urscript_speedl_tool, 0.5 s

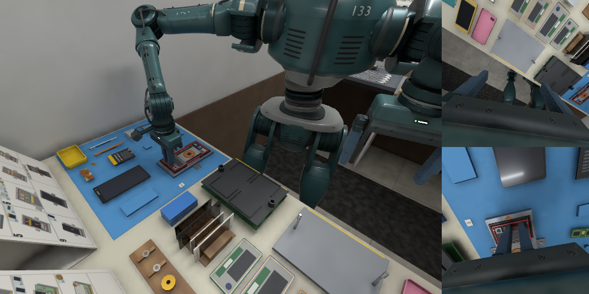R -163 502 555, 0 100 0, -72 0 69, 15. L 296 260 283, 0 100 0, -92 0 40, 110. Base. Camera 532, 2 62 78, 100 -3 0

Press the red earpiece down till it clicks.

speedl(in_tool([0.000, 0.000, -0.004, 0.00, 0.00, 0.00]), a=5) # right
rq_move(185) # right
speedl(in_tool([0.000, 0.000, 0.000, 0.00, 0.00, 0.00]), a=5) # left
rq_move(0) # left
set_base([0.000, 0.000, 0.000])
